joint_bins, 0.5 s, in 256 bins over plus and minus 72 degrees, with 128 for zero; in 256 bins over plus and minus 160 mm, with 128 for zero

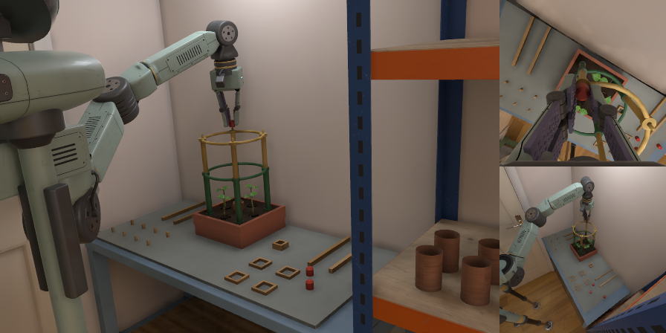R joints -30 118 83 52 76 107 137, 854 13 327, 11 3 -99, 30 -95 0, 16. Torso joints 618. Base. Camera -314 -734 543, 83 50 -25, 50 -87 -7

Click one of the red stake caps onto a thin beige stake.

127 127 128 131 128 127 127 0 128 128 128 128
